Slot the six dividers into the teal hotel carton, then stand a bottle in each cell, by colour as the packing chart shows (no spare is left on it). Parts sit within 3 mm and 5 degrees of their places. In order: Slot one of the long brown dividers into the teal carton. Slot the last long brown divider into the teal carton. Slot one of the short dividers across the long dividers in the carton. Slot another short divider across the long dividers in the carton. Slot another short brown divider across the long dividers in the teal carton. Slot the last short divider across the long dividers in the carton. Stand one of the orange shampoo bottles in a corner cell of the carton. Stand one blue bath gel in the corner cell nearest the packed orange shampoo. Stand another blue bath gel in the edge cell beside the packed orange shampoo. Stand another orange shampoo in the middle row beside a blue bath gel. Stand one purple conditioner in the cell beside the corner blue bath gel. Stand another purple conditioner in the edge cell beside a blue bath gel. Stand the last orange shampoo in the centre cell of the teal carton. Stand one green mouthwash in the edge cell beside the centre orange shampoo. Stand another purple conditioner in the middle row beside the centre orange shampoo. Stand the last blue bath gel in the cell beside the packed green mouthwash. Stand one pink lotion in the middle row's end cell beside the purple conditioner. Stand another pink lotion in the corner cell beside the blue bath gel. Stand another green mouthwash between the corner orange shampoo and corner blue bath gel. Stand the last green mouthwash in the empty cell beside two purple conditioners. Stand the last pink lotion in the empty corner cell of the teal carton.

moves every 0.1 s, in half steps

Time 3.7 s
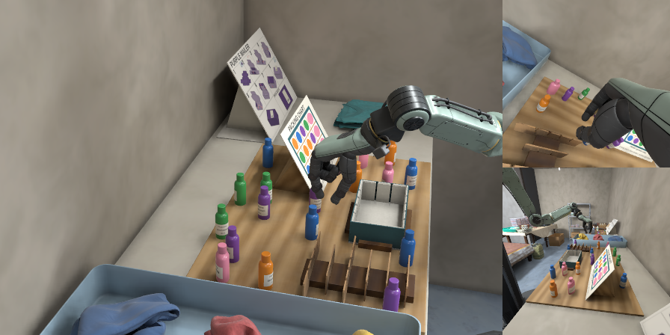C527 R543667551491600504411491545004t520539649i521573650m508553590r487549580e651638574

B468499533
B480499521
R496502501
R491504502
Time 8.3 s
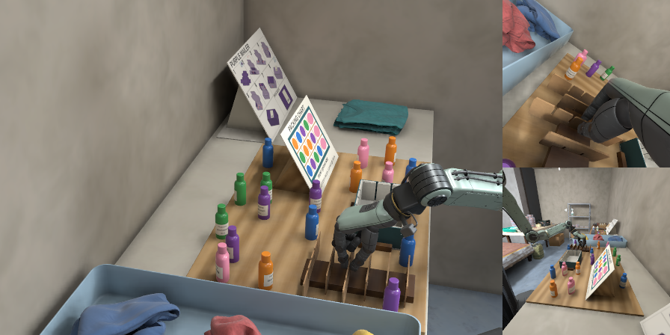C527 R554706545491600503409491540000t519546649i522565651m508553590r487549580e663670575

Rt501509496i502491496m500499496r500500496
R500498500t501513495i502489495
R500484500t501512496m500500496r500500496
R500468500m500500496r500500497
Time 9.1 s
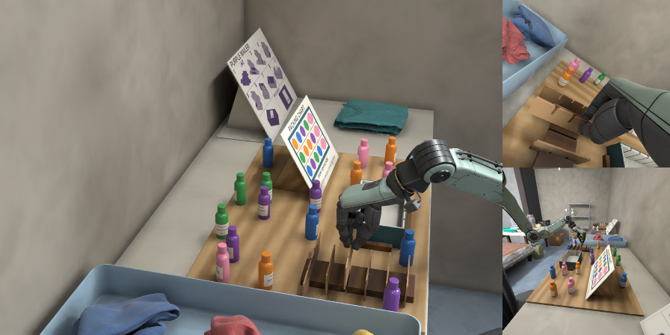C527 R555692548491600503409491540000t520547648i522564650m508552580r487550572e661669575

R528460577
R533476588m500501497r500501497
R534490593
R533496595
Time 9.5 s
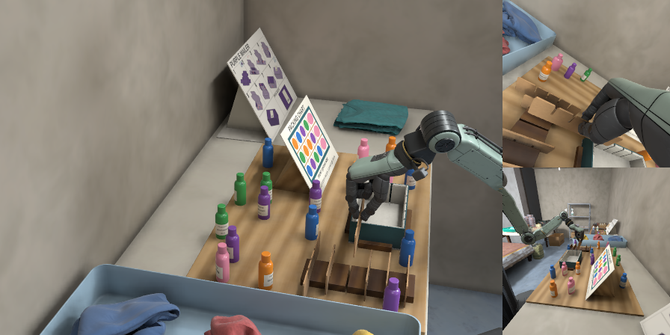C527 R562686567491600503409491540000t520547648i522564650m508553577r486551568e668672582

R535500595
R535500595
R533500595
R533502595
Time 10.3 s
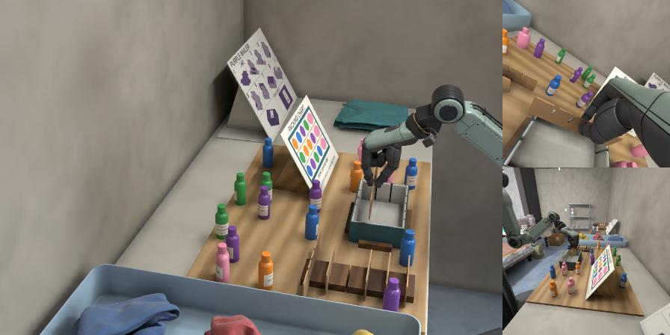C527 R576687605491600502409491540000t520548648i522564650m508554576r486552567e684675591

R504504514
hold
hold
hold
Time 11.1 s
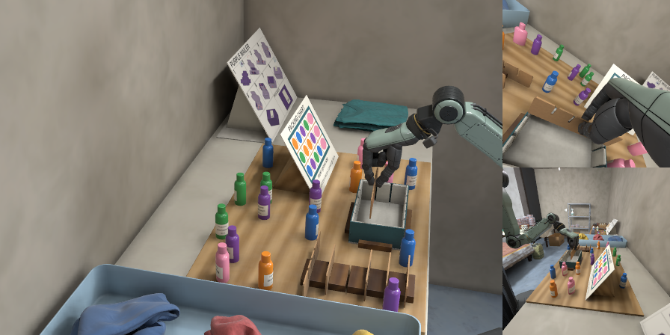C527 R576688607491600504409491540000t520548648i522564650m508554576r486552567e686675591

R502508501501502502500
R502508501
R501506502
R501506502
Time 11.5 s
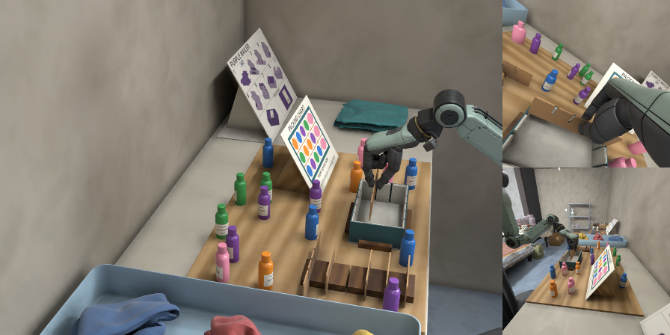C527 R577690608490599504409490540000t520548648i522564650m508554576r486552567e688675590

R500508500
R500508500
R500506500
R500506500
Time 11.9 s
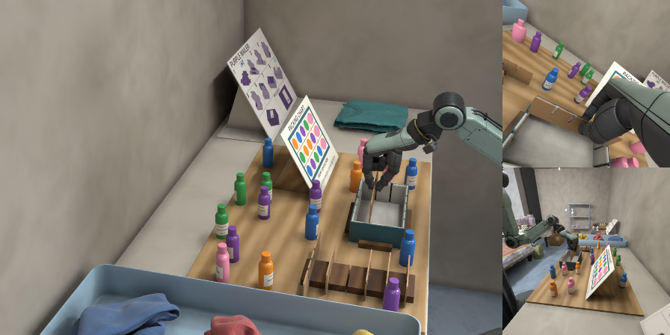C527 R577691608490599504409490540000t520548648i522564650m508554576r486552567e688675590

R500508500
R500510500
R500510500
R500510500
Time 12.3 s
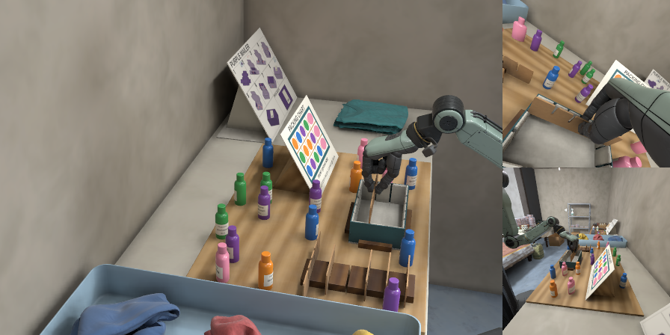C527 R577694608490599504409490540000t520548648i522564650m508554576r486552567e689675590

R500508500
R500504500
Rt503511497
hold
hold
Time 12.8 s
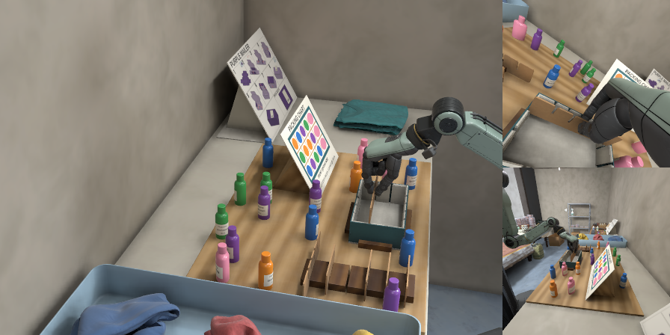C527 R577694608490599504409490540000t520548648i522564650m508554576r486552567e690675590

R500518500
R500538500
R502542501
R502536499
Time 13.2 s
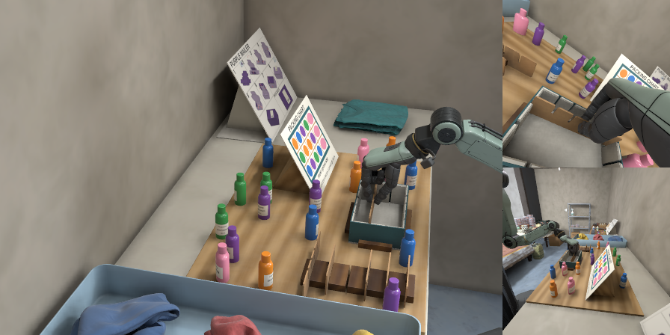C527 R577702608491599504409490540000t520548648i522564650m508554576r486552567e692675590

R501526498
R500518500t501508497i501492497
R499512502t500503499i500497499
R500508500t500499500i500501500
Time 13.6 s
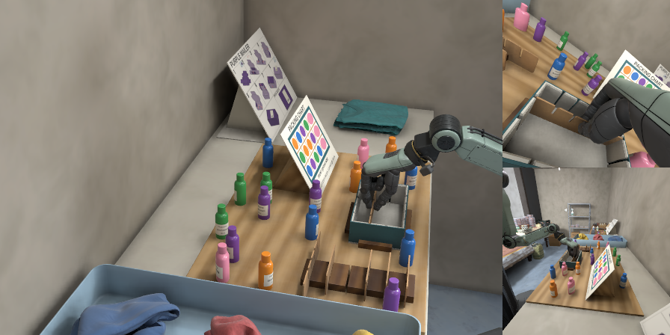C527 R577705608490599504409490540000t520547648i522565650m508554576r486552567e694675590

hold
Rt501499500
Rt501499500i500501500
Rt501497500i500503500
Rt500494500i499507500m500498503r500499503
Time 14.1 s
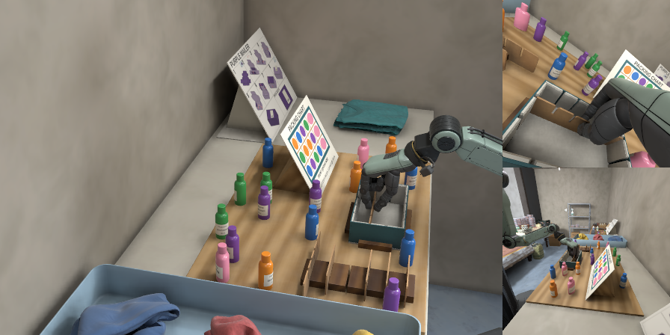C527 R577706607490599504409490540000t520545648i522567650m508554576r486552567e694675590

Rm500499504r500499506
Rm500499509r500499506
R500496500m500501506r500499507
R500482500m500500504r500499506
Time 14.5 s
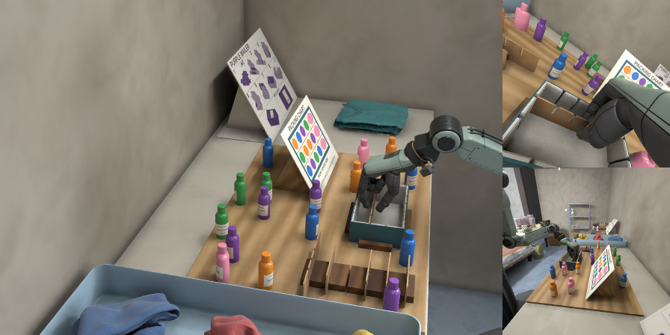C527 R577705607490599504409490540004t520540648i521573650m508553584r487550575e694675590

R498466499m500500503r500498505
R494454492504496499500m500500503
R487450482509488496500m500500503
R478462469518476488500m500500502
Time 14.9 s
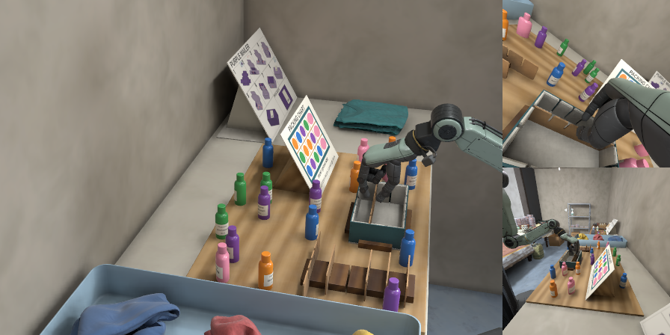C527 R576696606491599507407489536004t520540648i521573650m508553587r487548579e690675590

R470476458526466482500m500500502
R468488458529458479500
R470494460531456478500
R474498461529454477500
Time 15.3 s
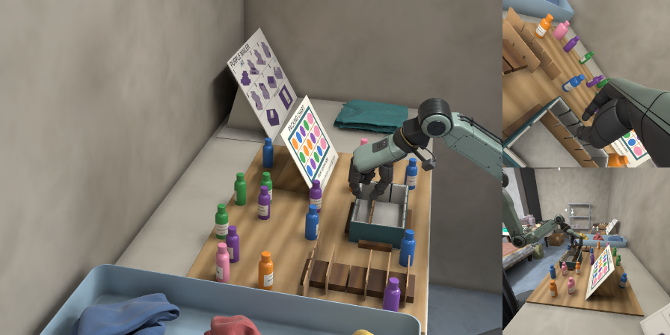C527 R569693598501596528400499506004t520540648i521573650m508553589r487548579e677674589

R476500462527454479500
R475502464525454478500
R477502464525452478500
R477502462523452477500
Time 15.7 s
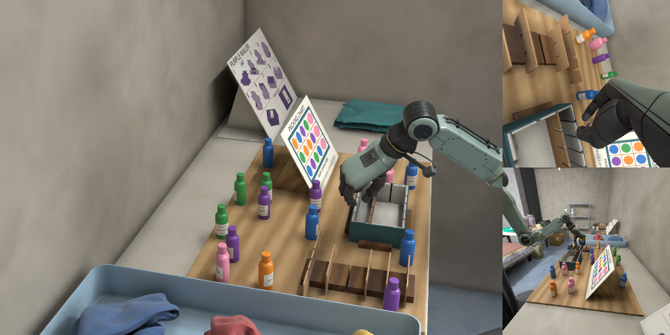C527 R564693590503588548406518472004t520540648i521573650m508553589r487548579e666672586

R477504464521452477500
R477504464519450476500
R479504465519448478500
R478504467517448478500
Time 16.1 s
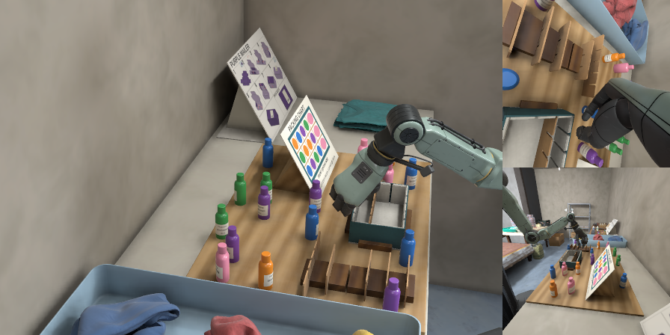C527 R559693583496578562427540445004t520540648i521573650m508553589r487548579e656669583

R480504467515450477500
R480502467510448478500
R480502469509446477500
R479502471509446477500
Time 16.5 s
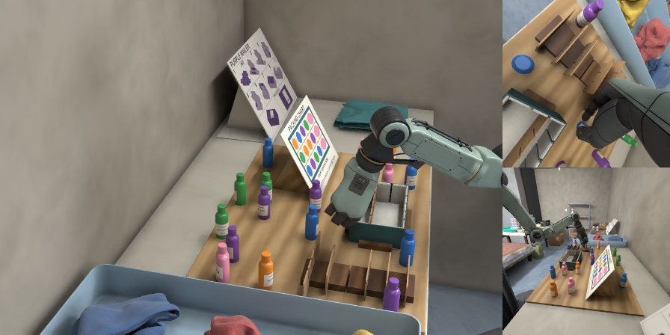C527 R554694576484574566462557427004t520540648i521573650m508553589r487548579e647665580

R481502472506446479500
R481502472504446480500
R481502472502446480500
R480500474497446480500
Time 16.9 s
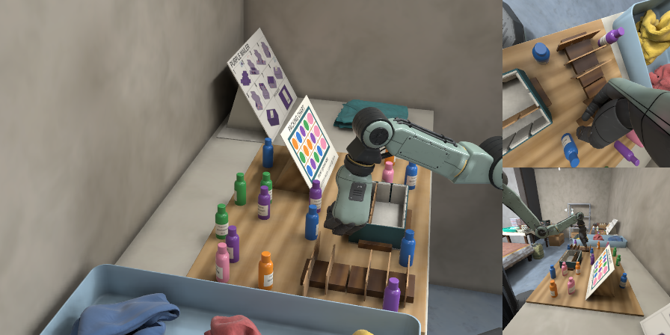C527 R549694569469575559504563422004t520540648i521573650m508553589r487548579e639660577

R480500476495446480500
R480500476493446481500
R480500476490444483500
R479500477488444484500
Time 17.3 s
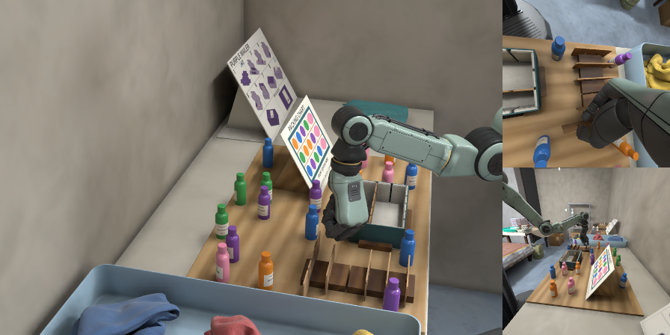C527 R544695563459582539545556430004t520540648i521573650m508553589r487548579e630654577

R479502477486446484500
R477502477484448483500
R475502478482448484500
R474504476480454488500
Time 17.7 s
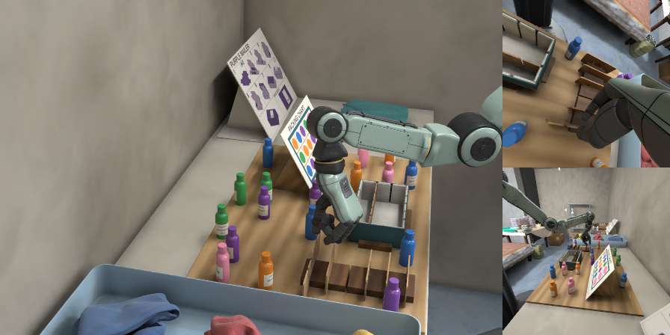C527 R539696557460591512576541449004t520540648i521573650m508553589r487548579e619644577

R473506471480462490500
R477510473485474494500
R483512479492486498500
R491508487
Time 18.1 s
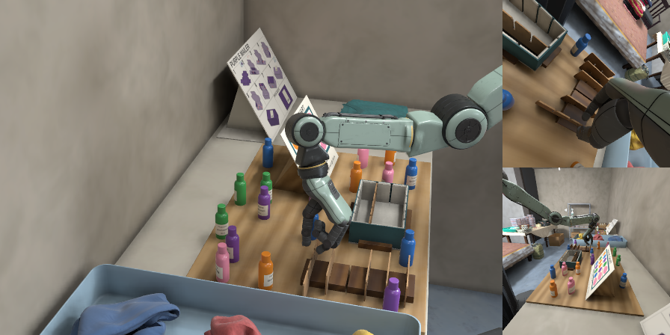C527 R534698550464593494587531463004t520540648i521573650m508553589r487548579e611634576

hold
R500500500500500500500
hold
hold
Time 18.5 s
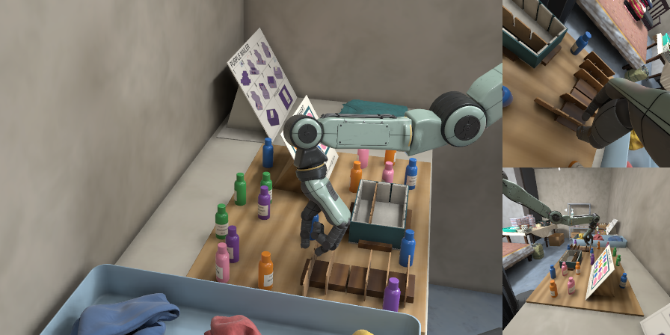C527 R534698550464593494587531463004t520540648i521573650m508553589r487548579e610633575

R501514498
R501528496
R501534498
R500530500i500499500
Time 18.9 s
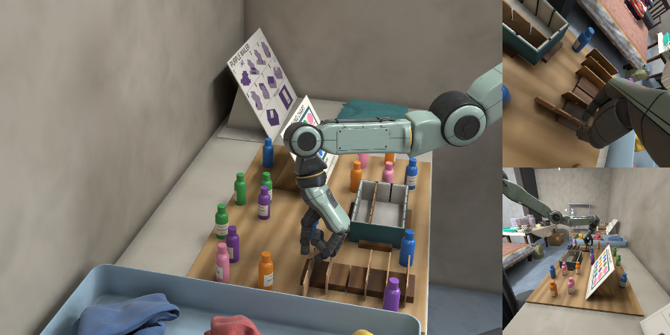C527 R534703549464593494587531463004t520540648i521573650m508553589r487548579e610632575

R500516500t499504500i500496500
hold
Ri501496500
Rt500503500i500496500
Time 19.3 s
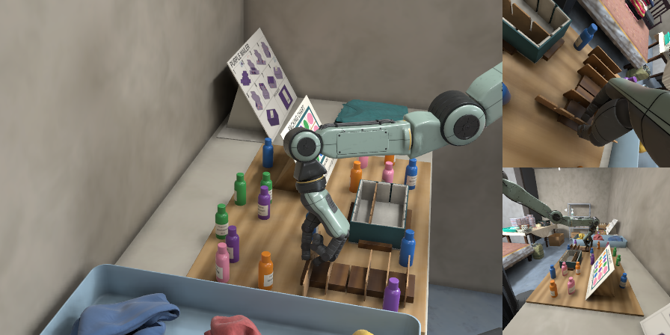C527 R534706549464593494587531463000t519543648i522569650m508553589r487548579e610632575

Rt500503500i500496500
Rt500503500i500496500
Rt500499500i500499500
Rt501504499i501495498m500500499r500500499
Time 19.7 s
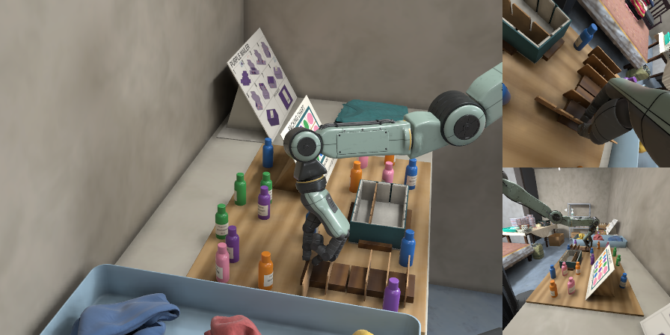C527 R534705549464593494587531463000t519545649i522567651m508553589r487548579e610632575

R500502500t502509497i502491496m500500496r500500497
R500498500t501513496i502488496r500500496
R500484500t501511496m500500496r500500496
R500468500499502504500m500500496r500500497
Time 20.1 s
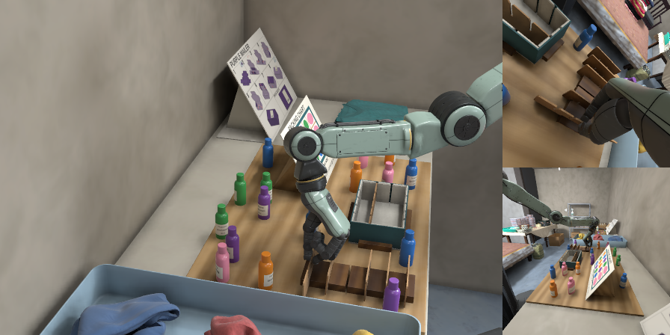C527 R534704549464593494587531463000t519547648i522565650m508553585r487548575e610633575

R502454501500506508500m500500496r500500497
R503448503501510513500m500500496r500501497
R507448504504516514500i502489495m500500496r500501497
R514456508511528513500m500500497r500501497
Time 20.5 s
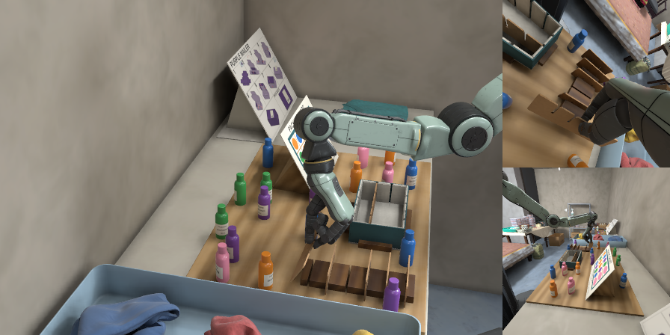C527 R534693550456590498581539457000t519548647i522564650m508553580r487549571e616640576

R518462509513536514500i502489496m500500497r500501497
R521468512515544515500
R522474517515550513500m500501498r500501498
R526482520515554513500
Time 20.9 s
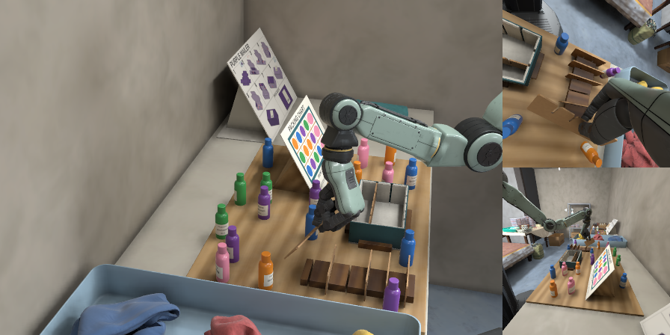C527 R538686554450584522559552438000t519548647i522565650m508553576r487550568e624649575

R525486522513554514500
R527490522511554513500
R526492524509556513500
R526494526508556515500
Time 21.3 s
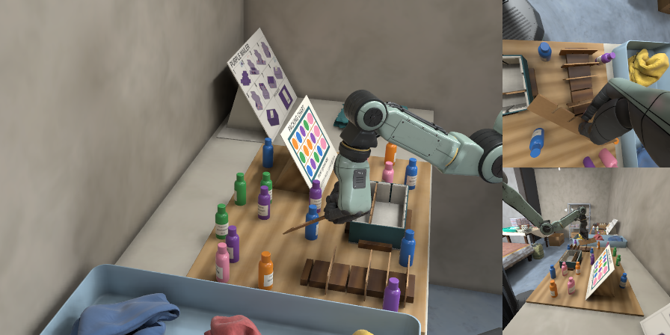C527 R544683560457576549524562425000t519548647i522565650m508554576r487551568e632655574

R527498529506556514500
R527500529502556513500
R525500528500556515500
R525500530499554516500
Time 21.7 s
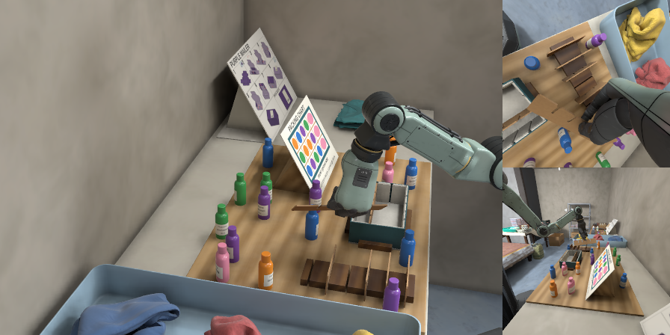C527 R551682567474571566484564425000t519548647i522565650m508554576r487551568e639659574

R527500530497554518500
R527500530495554519500
R526500532494552521500
R526498532491552523500
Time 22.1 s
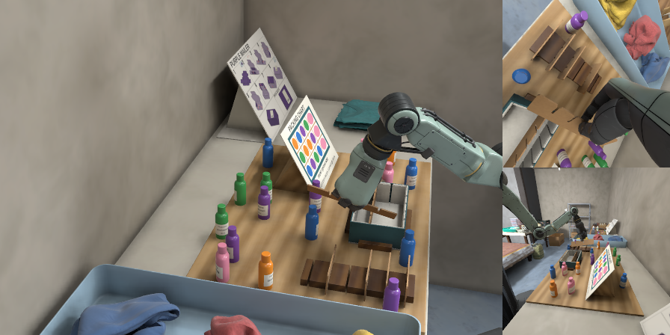C527 R558682574492571570446556437000t519548647i522565650m508554576r487551568e646664577

R528498533489552524500
R527498535487550525500
R529498535485548525500
R529498535485548525500
